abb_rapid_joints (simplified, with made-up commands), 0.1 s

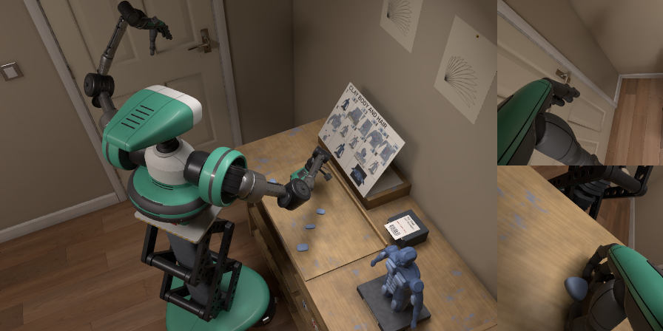R joints 38 36 -41 57 78 -100 -132, 413 -303 8, 1 0 -100, -74 67 -1, 25, tips 16 19 107, 16 75 107, 7 44 75, -10 40 66, -21 39 60. L joints 106 57 -46 96 79 -115 32, 432 306 629, 0 0 -100, -100 0 0, 96, tips 15 12 123, 21 -106 124, 4 -106 125, -13 -107 122, -28 -104 102. Torso joints 331. Base. Camera -758 -822 1633, 56 37 -74, 47 -88 -9
T_ROB_R: MoveAbsJ [38.4,36.2,-41.3,56.7,78.0,-99.7,-132.4], v10, fine, tool0;
T_ROB_R: g_MoveTo 25.3;
T_ROB_R: Set_thumb [15.9,19.0,106.8];
T_ROB_R: Set_index [16.4,74.5,107.5];
T_ROB_R: Set_middle [6.5,43.9,74.7];
T_ROB_R: Set_ring [-9.8,40.3,66.3];
T_ROB_R: Set_little [-20.8,39.4,59.9];
T_ROB_L: MoveAbsJ [106.3,57.0,-46.0,96.1,79.1,-114.8,31.8], v10, fine, tool0;
T_ROB_L: g_MoveTo 96.0;
T_ROB_L: Set_thumb [15.0,12.0,123.1];
T_ROB_L: Set_index [21.1,-105.7,124.2];
T_ROB_L: Set_middle [4.0,-106.2,125.3];
T_ROB_L: Set_ring [-12.5,-106.9,121.5];
T_ROB_L: Set_little [-28.1,-104.4,102.2];
Set_torso [331.3];
Set_base [0.0,0.0,0.0];

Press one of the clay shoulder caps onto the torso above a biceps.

T_ROB_R: MoveAbsJ [38.8,35.1,-41.7,54.2,77.3,-98.9,-133.7], v100, fine, tool0;
T_ROB_R: g_MoveTo 25.0;
T_ROB_R: Set_thumb [16.0,18.9,106.8];
T_ROB_R: Set_index [16.3,74.0,107.6];
T_ROB_R: Set_middle [6.6,43.9,74.8];
T_ROB_R: Set_ring [-9.9,40.3,66.7];
T_ROB_R: Set_little [-20.5,39.4,59.9];
T_ROB_L: MoveAbsJ [106.3,56.8,-46.1,95.9,79.0,-114.7,31.8], v10, fine, tool0;
